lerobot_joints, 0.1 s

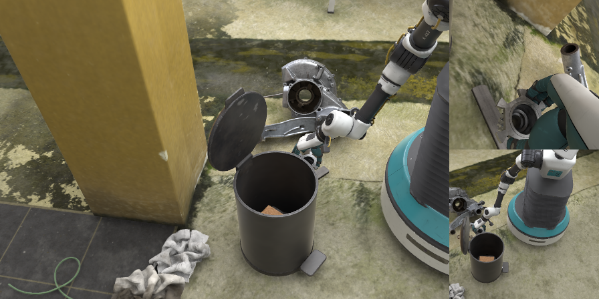R joints 3 22 58 -29 -22 104, 249 -486 120, -2 10 -99, 42 -90 -10, 51, tips 15 14 124, 21 80 125, 4 79 125, -13 86 122, -28 77 110. Torso joints 8. Camera 1152 204 1441, -41 -54 -74, -73 68 -9
{"j1.pos": 2.9, "j2.pos": 22.2, "j3.pos": 58.1, "j4.pos": -29.5, "j5.pos": -22.4, "j6.pos": 104.4, "grip.pos": 53, "thumb_x.pos": 15.0, "thumb_y.pos": 14.3, "thumb_z.pos": 124.2, "index_x.pos": 20.7, "index_y.pos": 80.1, "index_z.pos": 125.4, "middle_x.pos": 3.8, "middle_y.pos": 79.4, "middle_z.pos": 124.7, "ring_x.pos": -13.1, "ring_y.pos": 85.7, "ring_z.pos": 121.8, "little_x.pos": -27.9, "little_y.pos": 76.6, "little_z.pos": 109.6, "t1.pos": 8.1}

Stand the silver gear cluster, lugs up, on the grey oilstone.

{"j1.pos": 6.7, "j2.pos": 21.9, "j3.pos": 46.8, "j4.pos": -47.0, "j5.pos": -14.6, "j6.pos": 121.8, "grip.pos": 37, "thumb_x.pos": 15.7, "thumb_y.pos": 49.8, "thumb_z.pos": 114.4, "index_x.pos": 20.1, "index_y.pos": 60.9, "index_z.pos": 122.3, "middle_x.pos": 3.8, "middle_y.pos": 67.7, "middle_z.pos": 122.3, "ring_x.pos": -12.8, "ring_y.pos": 80.4, "ring_z.pos": 121.3, "little_x.pos": -27.8, "little_y.pos": 76.5, "little_z.pos": 109.6, "t1.pos": 8.3}
